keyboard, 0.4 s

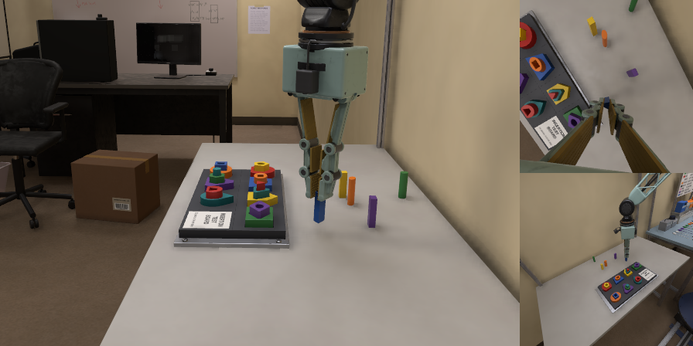R 108 288 876, 0 100 1, 78 0 -63, 12. Base. Camera 378, 0 29 96, 100 -1 0

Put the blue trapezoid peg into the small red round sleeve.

> a41 r21 w19 e30 x12
